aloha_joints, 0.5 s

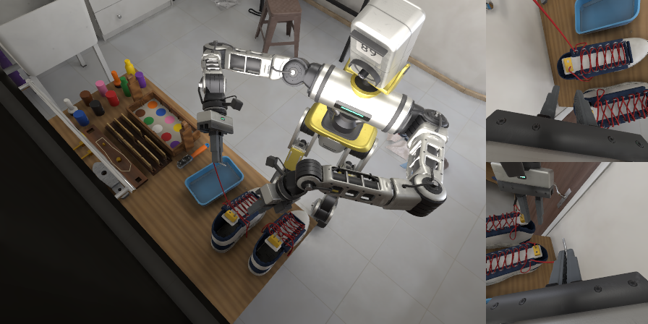R joints 37 80 -13 120 92 -49 -53, 480 -272 1138, 77 51 -39, 58 -29 76, 3. L joints 103 6 -89 76 89 -66 -59, 524 -116 1050, 36 -40 -85, -63 57 -53, 28. Torso joints 373. Base. Camera 824 -43 1859, -45 -20 -87, -49 87 5
[1.798, 0.098, -1.548, 1.332, 1.548, -1.152, -1.035, 0.26, 0.653, 1.389, -0.218, 2.102, 1.609, -0.858, -0.917, 0.03, 0.373, 0.000, 0.000, 0.000]

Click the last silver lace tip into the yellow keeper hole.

[1.797, 0.038, -1.506, 1.121, 1.698, -1.215, -1.399, 0.26, 0.662, 1.435, -0.011, 1.984, 1.888, -0.843, -1.095, 0.00, 0.373, 0.000, 0.000, 0.000]
